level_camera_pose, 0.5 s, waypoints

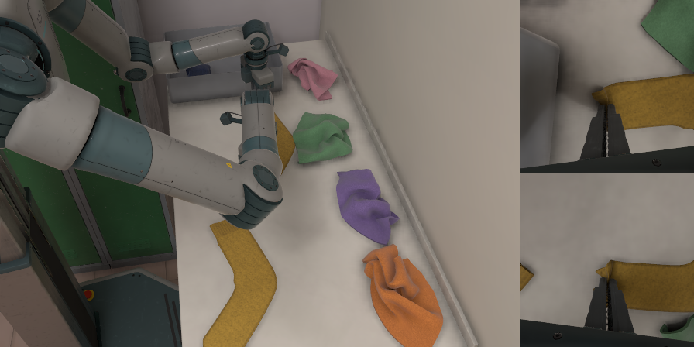R -17 1010 922, 0 100 1, 46 -1 89, 3. L -20 1010 1221, 1 100 1, 45 1 -89, 4. Base. Camera 1029, -1 73 68, 100 1 0
R496753480500600501546499589003 L495753555501600501545501411004 B500500500

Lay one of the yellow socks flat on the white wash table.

R497728455500600500546500589003 L495728530534594510543494410002
